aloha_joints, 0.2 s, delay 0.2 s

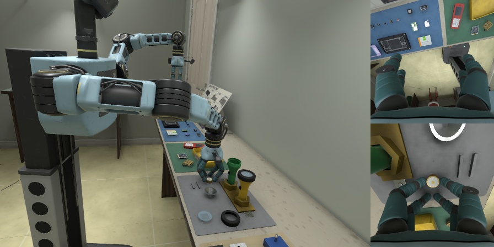R joints 92 7 -117 71 102 -66 -125, 503 -9 16, 0 0 -100, -99 -11 0, 24, tips 19 -18 131, 19 21 131, -19 10 131, -19 -10 131. L joints 22 120 -6 110 -57 97 -75, 345 424 324, 0 0 -100, 0 -100 0, 112, tips 19 66 131, 19 -66 131, -19 -66 131, -19 66 131. Torso joints 723. Base. Camera 364 -744 467, 4 95 -31, 100 -2 7
[0.385, 2.095, -0.100, 1.922, -1.000, 1.686, -1.315, 1.00, 0.019, 0.066, 0.131, 0.019, -0.066, 0.131, -0.019, -0.066, 0.131, -0.019, 0.066, 0.131, 1.613, 0.115, -2.045, 1.248, 1.775, -1.144, -2.177, 0.21, 0.019, -0.018, 0.131, 0.019, 0.021, 0.131, -0.019, 0.010, 0.131, -0.019, -0.010, 0.131, 0.723, 0.000, 0.000, 0.000]

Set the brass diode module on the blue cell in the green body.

[0.384, 2.095, -0.100, 1.922, -1.000, 1.686, -1.316, 1.00, 0.019, 0.066, 0.131, 0.019, -0.066, 0.131, -0.019, -0.066, 0.131, -0.019, 0.066, 0.131, 1.613, 0.115, -2.045, 1.247, 1.775, -1.144, -2.177, 0.05, 0.019, -0.013, 0.131, 0.019, 0.017, 0.131, -0.019, 0.004, 0.131, -0.019, -0.004, 0.131, 0.723, 0.000, 0.000, 0.000]
